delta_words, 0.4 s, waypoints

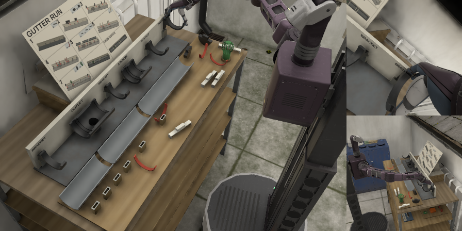R 28 986 1444, -4 100 -3, -87 -2 49, 81, tips 12 -17 100, 17 95 102, 4 91 104, -10 87 102, -24 86 87. Base. Camera 1116, 1 75 66, 100 -2 0

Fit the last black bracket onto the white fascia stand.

R left 1 down 10 near 1 tipaway 0t500512503i499486504m500494501r500500500l500500500 B500500500
